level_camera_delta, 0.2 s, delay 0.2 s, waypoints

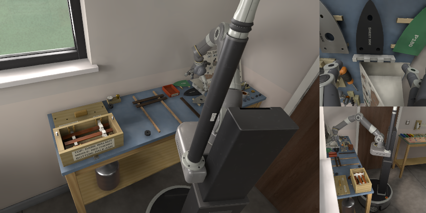R 379 791 1281, 23 96 13, -49 0 87, 150, tips 0 -88 176, 30 125 157, 0 85 178, -30 123 159. Base. Camera 866, 7 63 77, 99 -11 0

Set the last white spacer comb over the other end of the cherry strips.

R510501510500497499501t500500500i500500501m500500500r500502498 B500500501
